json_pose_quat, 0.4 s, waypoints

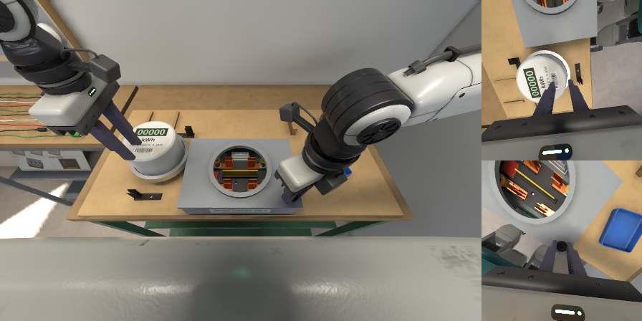R 279 -127 101, 1 0 -100, 44 -90 0, 25. L 374 263 164, 1 0 -100, -100 1 -1, 34. Base. Head 0 57. Camera 140 -1 474, 54 0 -84, 0 -100 0
{"right": {"position": [0.279, -0.127, 0.101], "rotation": [0.001, -0.974, -0.226, -0.004], "gripper": 0.025}, "left": {"position": [0.374, 0.263, 0.164], "rotation": [0.003, -0.705, 0.710, -0.001], "gripper": 0.034}, "base": [0.000, 0.000, 0.000], "head": [-0.001, 1.002]}

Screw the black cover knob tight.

{"right": {"position": [0.277, -0.126, 0.101], "rotation": [0.003, -0.977, 0.215, -0.001], "gripper": 0.000}, "left": {"position": [0.374, 0.264, 0.164]}, "head": [-0.002, 1.000]}
